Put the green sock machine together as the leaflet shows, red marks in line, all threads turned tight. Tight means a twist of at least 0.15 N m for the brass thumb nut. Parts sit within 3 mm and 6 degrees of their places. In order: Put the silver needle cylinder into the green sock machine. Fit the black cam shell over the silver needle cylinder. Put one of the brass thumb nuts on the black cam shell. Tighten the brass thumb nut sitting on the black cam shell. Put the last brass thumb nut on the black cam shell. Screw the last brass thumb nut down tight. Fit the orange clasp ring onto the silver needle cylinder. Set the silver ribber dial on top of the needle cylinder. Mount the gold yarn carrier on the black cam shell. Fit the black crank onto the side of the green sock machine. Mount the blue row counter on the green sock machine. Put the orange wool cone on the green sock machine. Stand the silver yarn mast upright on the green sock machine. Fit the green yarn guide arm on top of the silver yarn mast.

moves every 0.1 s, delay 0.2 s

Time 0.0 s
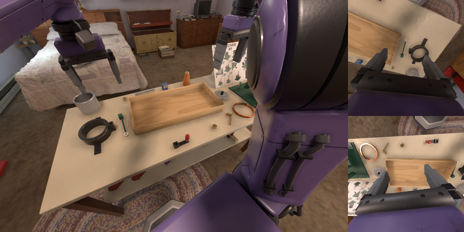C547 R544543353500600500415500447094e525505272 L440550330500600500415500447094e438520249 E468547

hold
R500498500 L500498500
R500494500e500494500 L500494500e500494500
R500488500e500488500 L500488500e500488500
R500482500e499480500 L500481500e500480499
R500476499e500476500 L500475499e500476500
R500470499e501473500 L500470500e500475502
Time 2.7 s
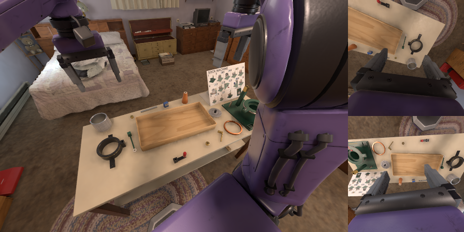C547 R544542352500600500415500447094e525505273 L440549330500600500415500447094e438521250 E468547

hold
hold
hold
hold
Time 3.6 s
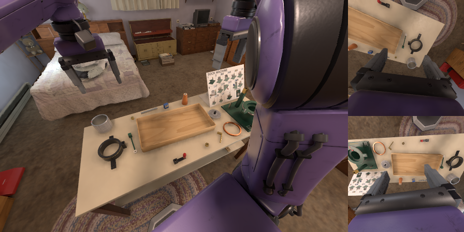C547 R544544353501600499415500447094e525505273 L440550330500600500415500447094e438520250 E468547

R488544506484495494500e514501526
R484552505483494492500e516502531
R480557503482491491500e519505535 L500500500
R475559501483489491500e521507538
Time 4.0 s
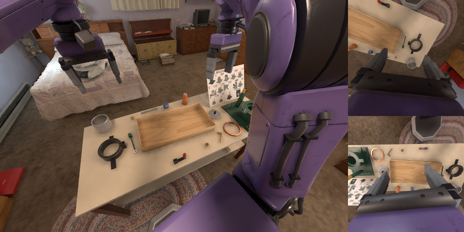C547 R540556355507598483417496444094e528505279 L440550330500600500415500447094e438520249 E468547

R471558499484487491500e524510541
R468556497487485492500e526513542
R464551496491483494500e528516542
R461545496495482497500e530519540
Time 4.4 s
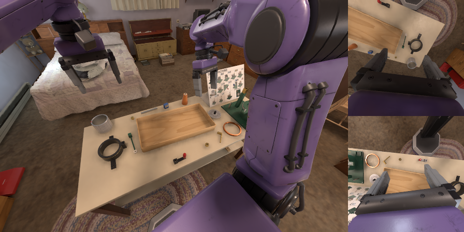C547 R532576355521591465425493435094e534507291 L440550330500600500415500447094e439520249 E468547

R457537497500483501500e532521538
R456528499504484505500e533524536
R455518502508486509500e533525532
R456508504511489511500e533526528
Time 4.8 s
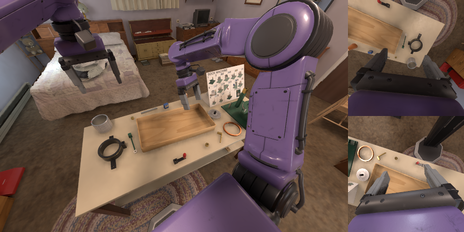C547 R518592354532588466439491421094e544513306 L440550330500600500415500447094e439520249 E468547

R459498507512493514500e532526524
R463491510513496515500e531526520
R469485512513499516500e529524516
R475482513513501515500e526522513
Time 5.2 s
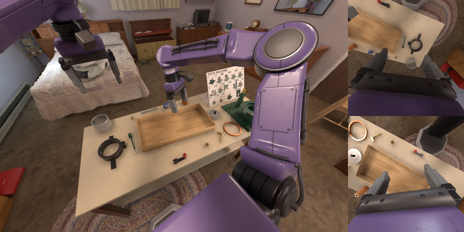C547 R504594355524595480451494413094e555522316 L440550330500600500415500447094e439520249 E468547

R481481512511503514500e523519510
R487482511509503511500e518516507
R491485509507503509500e514512505
R495490506505502506500e509508503
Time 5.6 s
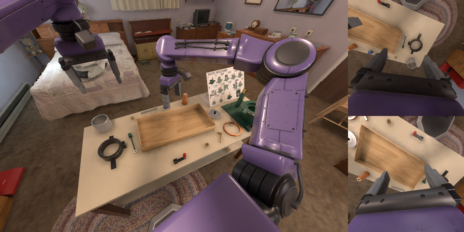C547 R495588360507600495450499413094e563529321 L440550330500600500415500447094e438520249 E468547

R497495503
hold
hold
R510503500500503500460 L493504495500502500500
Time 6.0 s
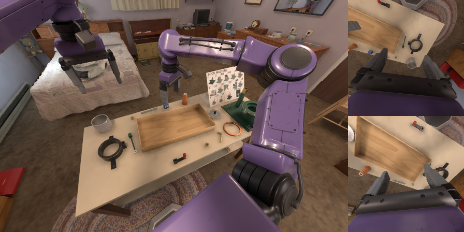C547 R493585362500600500448500414094e567533322 L440550330500600500415500447094e438520249 E468547

R524508500500506500460 L484509489500504500500
R545514500500512500460 L469517479500507500500
R562520499500517500475 L457523471500509500500
R573523499500520500500e561536484 L448528465500511500500
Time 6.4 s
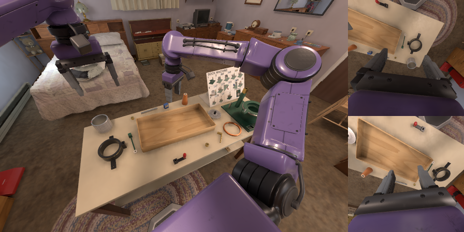C547 R498587362500600500445500417054e570533321 L437552328500600500414500449094e438518247 E468547

R576525499499521500500e563555484 L444531463500512500500
R576526499499521499500e558573485 L443532463500513500500
R576527500499521499500e550584482 L443532464500513500500
R577526500500521499500e540586477 L443532464500513500500
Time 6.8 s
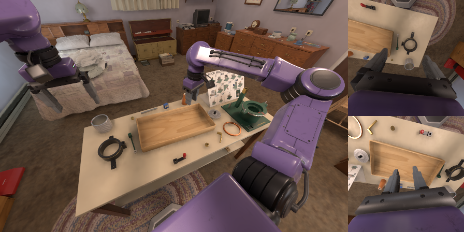C547 R522594362499600500427499431036e590544317 L420562317500600500408500461094e428511235 E468547

R579526500500521499500e532577470 L443532463500513501500
R579525500500521499500e523566466 L444532463500512501500
R580526500499522498500e520551461 L445531463500512501500
R580526500499522498500e517536460 L449528467499511500500
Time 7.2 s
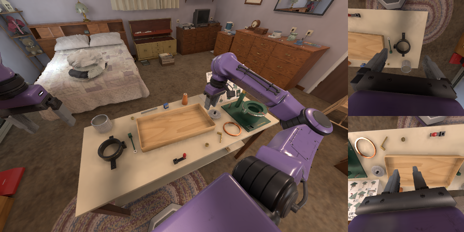C547 R547603362498600500413498451036e605573309 L400573304500600500403500476094e415510222 E468547

R580526500499522498500e516522459 L456525472499510500500
R580526500500522498500e515513459 L468518480499507500500
R580525500500522498500e512510463 L479512486500504501500
R580525500500522499500 L490506493500502501500
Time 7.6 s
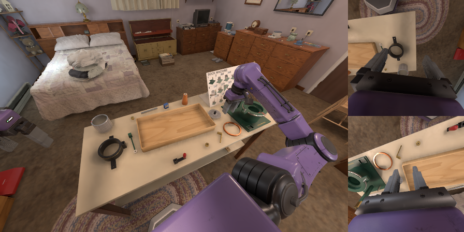C547 R574612362499600500403499474036e612588296 L383583293501600500401501488094e405513214 E468547

R580525500500521499500 L496502497
R580526500500521499500
R579526500500521499500e497517491
R579525500500521499500e495517498
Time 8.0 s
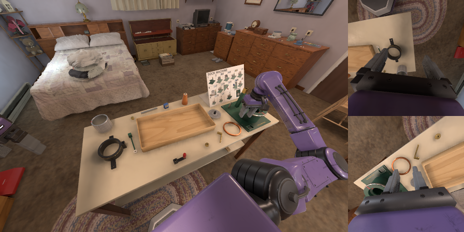C547 R601620362499600500400499500036e614593285 L379585291500600500400500491094e401515211 E468547

R579525499500521499500e493516505
R579525499500522499500e493510511
R578526499500521499500e494503517
R572524500500520499500e495496520
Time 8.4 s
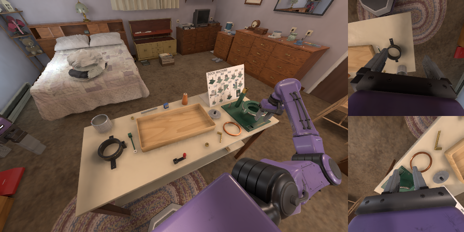C547 R628629362499600500403499524036e613598283 L379585291500600500400500491094e401515211 E468547

R564521500500517498500e496490522
R548514500500513498500
R533509499500509498500
R518504500
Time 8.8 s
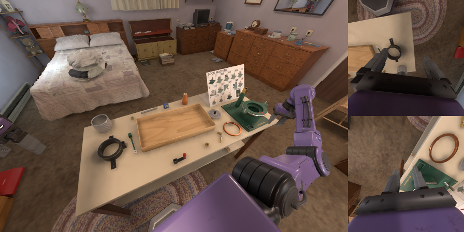C547 R651637362499600500411499546036e611598290 L379585290500600500400500491094e401515211 E468547

hold
hold
hold
R500499500
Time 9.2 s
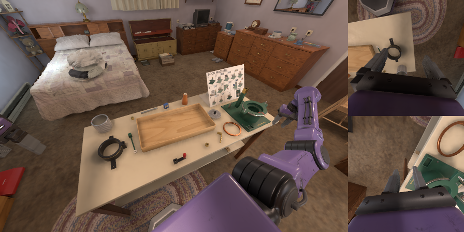C547 R658639362500600500414500551036e611594294 L379585291500600500400500491094e401515211 E468547

hold
B500500504
B501500510
B501500519
B502500527
R498499501 L499501499 B502500535
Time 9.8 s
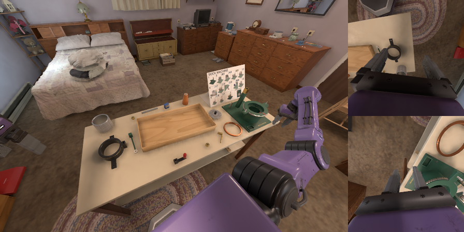C547 R658639362500600500414500551036e610594293 L379585291500600500400500491094e401515211 E468547

B503500542
L499500499 B503500549
L499500499 B504500556
R499500501 B504500562
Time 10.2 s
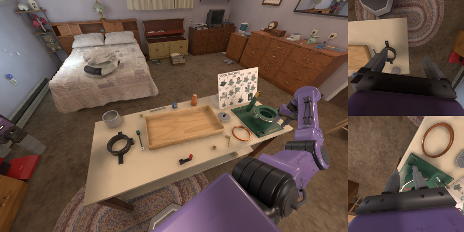C547 R657639362500600500414500551036e611594293 L379585290500600500400500491094e401514211 E468547

L499500499 B505500567
B505500572
B506500577
R499499500 L499500499 B505500581
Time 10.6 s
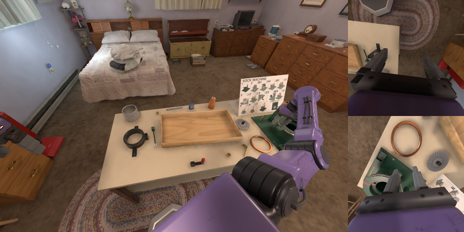C547 R657639363500600500414500551036e611594294 L379585290500600500400500491094e401515210 E468547

B506500584
B506500587
B506500589
B506501590
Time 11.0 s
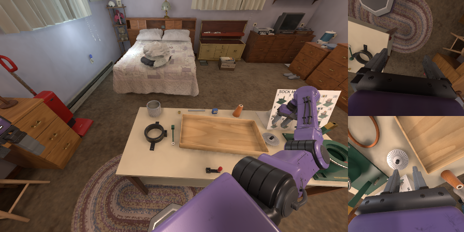C547 R657639363500600500414500551036e611594293 L379585290500600500400500491094e401514210 E468547

B506501591
B507501590
B506501589
B506500587
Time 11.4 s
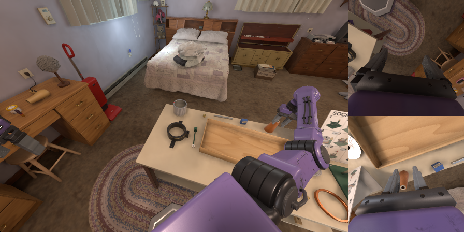C547 R657639363500600500414500551036e611594294 L379585290500600500400500491094e401515210 E468547

R500500500 B506500585
B506500582
B505500578
B505500573
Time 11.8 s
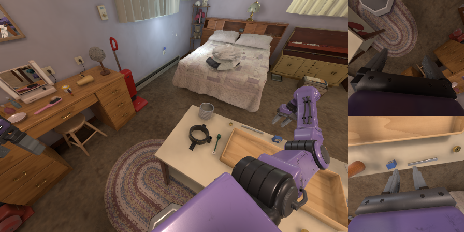C547 R657639363500600500414500551036e611594294 L379585290500600500400500491094e401514210 E468547

B505500568
B505500563
R501500499 B504500557
L501500500 B503500550
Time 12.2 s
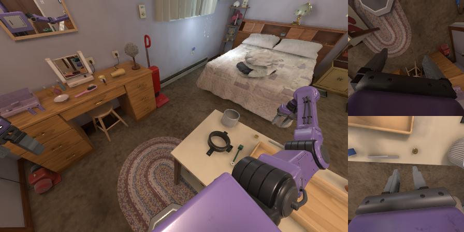C547 R657639363500600500414500551036e611594294 L379585290500600500400500491094e401515210 E468547

B503500542
B503500535
R501500499 L501499501 B502500527
B501500520
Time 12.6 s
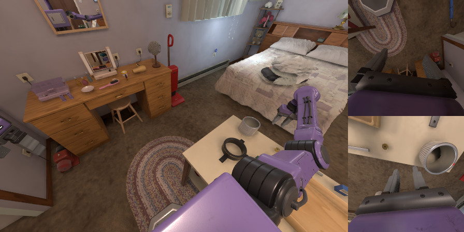C547 R657639363500600500414500551036e611594294 L379585290500600500400500491094e401514210 E468547

R501500499 B501500512
R502500498 L501500500
hold
hold
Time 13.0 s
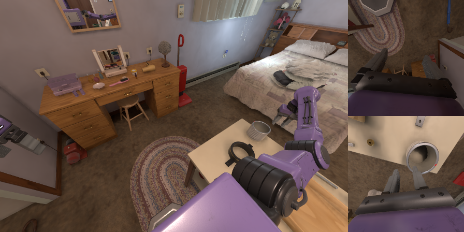C547 R658639362500600500414500551036e611594293 L379585290500600500400500491094e402514211 E468547

hold
hold
hold
R499504500
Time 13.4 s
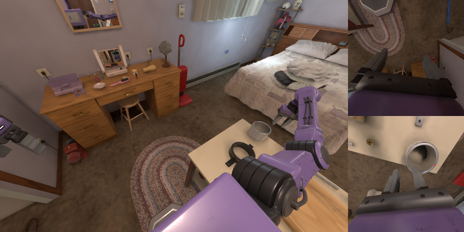C547 R658639362500600500414500551036e611594293 L379585290500600500400500491094e401514211 E468547

R499508501
R498513501
R498514501
R498511501
hold
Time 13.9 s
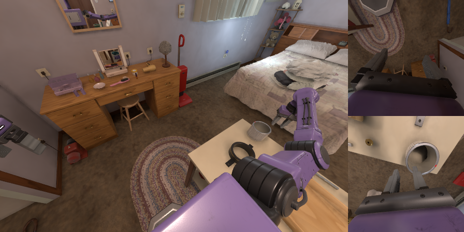C547 R658641362500600500414500551036e611595293 L379585290500600500400500491094e401514211 E468547

hold
hold
hold
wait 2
R500505500
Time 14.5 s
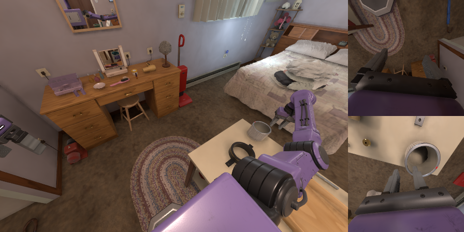C547 R657644363500600500414500551036e611595293 L379585290500600500400500491094e401514211 E468547

R500511500500499500500
R500522500
R500530500501498500500
R500534501501498500500
R500531501501498500500
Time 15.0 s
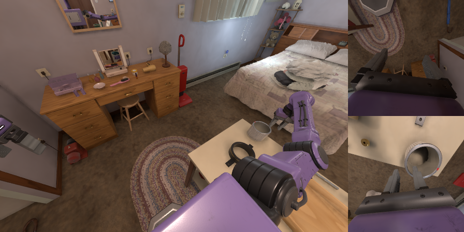C547 R657647363500600500413500550036e610596293 L379585290500600500400500491094e401514211 E468547

R500523500
R500515500
hold
hold
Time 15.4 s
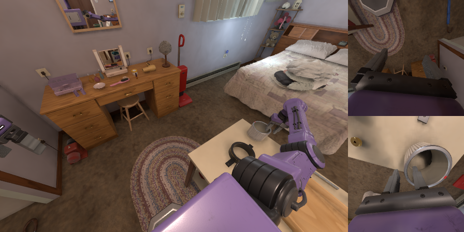C547 R657658363500600500412500548036e609598294 L379585290500600500400500491094e401514211 E468547

hold
R500500500500500500464
hold
hold
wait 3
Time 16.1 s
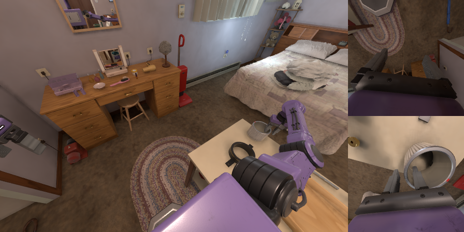C547 R657660363500600500412500548036e609598294 L379585290500600500400500491094e401514211 E468547

hold
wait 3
R500493500
R500486499500498500500
R501474498500491500500
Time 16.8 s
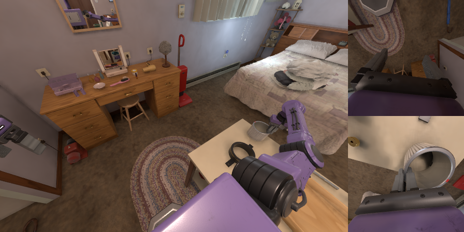C547 R657660363500600500412500548010e609598294 L379585290500600500400500491094e401514211 E468547

R501466497501483501500
R502463495501474501500
R502462494501468501500
R503464493500464501500
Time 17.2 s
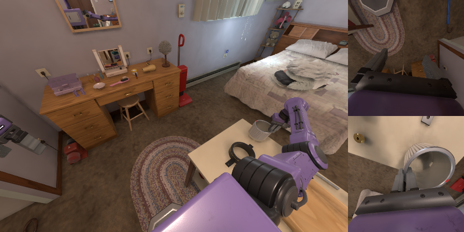C547 R657654362501600500408501540010e610597292 L379585290500600500400500491094e401514210 E468547

R504466493500462501500e501497499
R505468493501462500500e501498499
R504468492501462501500
R504467492501462501500
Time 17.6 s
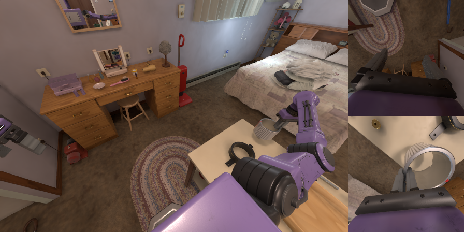C547 R659643360500600499400500501010e612594291 L379585290500600500400500491094e401514211 E468547

R504467492500462501500
R504467493500462500500
R504468492500462500500
R503468492500462501500e499495505
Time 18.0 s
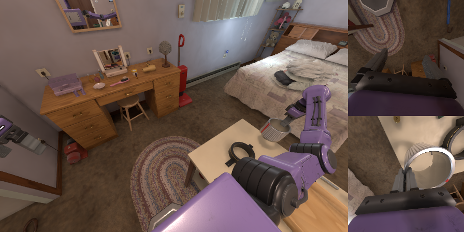C547 R661633357500600500410500457010e612593290 L379585290500600500400500491094e401514211 E468547

R504468491500462501500
R504468492500462501500
R504468492499462500500
R504468492499462500500e503481500
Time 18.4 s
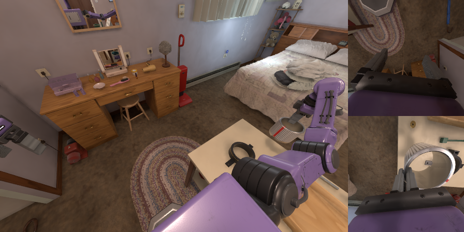C547 R662623355500600501438500421010e612591291 L379585290500600500400500491094e401514211 E468547

R504468492499463500500e504478498
R504468492499463500500e505475498
R504468492499463500500e503476499
R504468492499462500500e502476500
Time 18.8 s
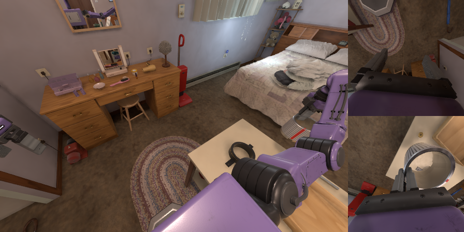C547 R664613352500600501479501402010e613586291 L379585290500600500400500491094e401514210 E468547

R503469492499463500500e502477500
R503471492499466500500e501479502
R502474493499470500500e501481502
R502480495499478500500e499487504
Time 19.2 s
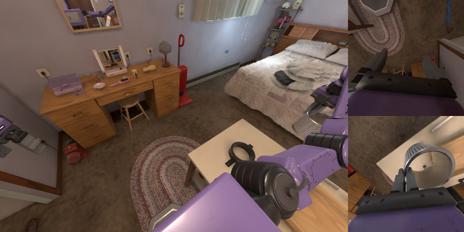C547 R666602350500600501524501403010e615579290 L379585290500600500400500491094e401514211 E468547

R501486496499485499500e499491503
Re500496502
R500495499499497499500
hold
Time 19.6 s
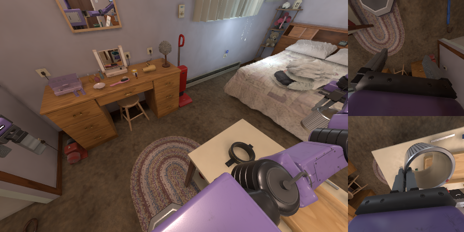C547 R667596348499600501552501415010e615574291 L379585290500600500400500491094e401514211 E468547

R499497499
R499497498498500499500
hold
R499497499
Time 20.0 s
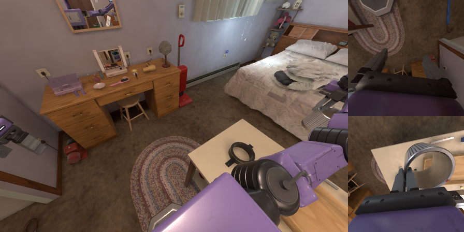C547 R667596348499600501554501416010e614574291 L379585290500600500400500491094e401515211 E468547

hold
B499500500
B492500500
B480500500
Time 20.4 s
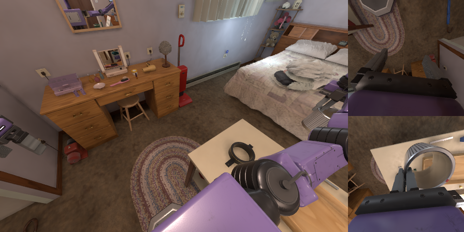C547 R667596348500600500555500416010e614574292 L379585290500600500400500491094e401515211 E468547

B464500500
B451500499
B442500498
R502497494 B437500498
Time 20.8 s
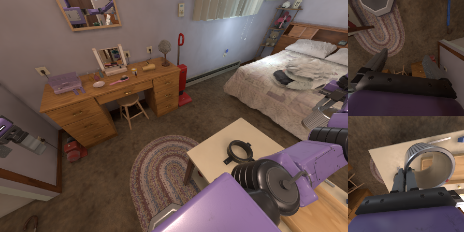C547 R667596348500600499555499416010e615573290 L380586290500600499400500491094e402514209 E468547

B436500499
B440500499
B448500499
B459500499
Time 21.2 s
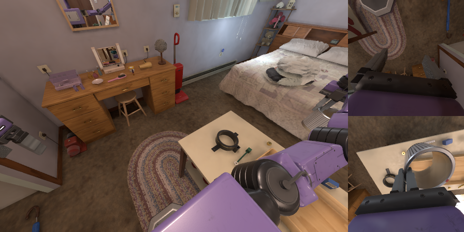C547 R667596348499600500554500416010e614574292 L379585290500600500400500491094e401515211 E468547

B472500500
B487500499
B498500495
B502500487
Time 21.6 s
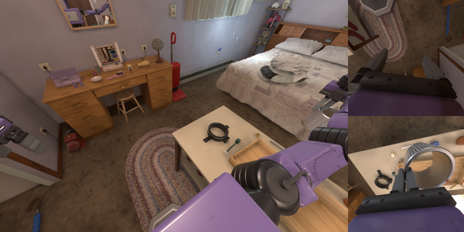C546 R667596348499600500554501416010e613574293 L379585291499600500400499491094e400515212 E468547

B501500477
R501497497 B500500467
L502498497 B500500457
R502498495 B500500448
